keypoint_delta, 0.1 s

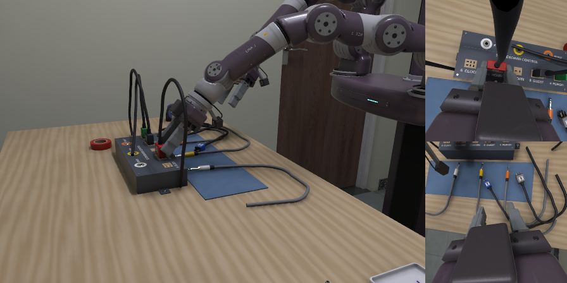R 46 234 1127, -50 77 -40, -62 0 78, 50. L -118 296 862, -61 75 -26, -39 0 92, 39. Camera 366, 0 31 95, 100 -1 0

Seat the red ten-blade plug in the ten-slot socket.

R497501499501500500501500500 L497507492510505502502510521
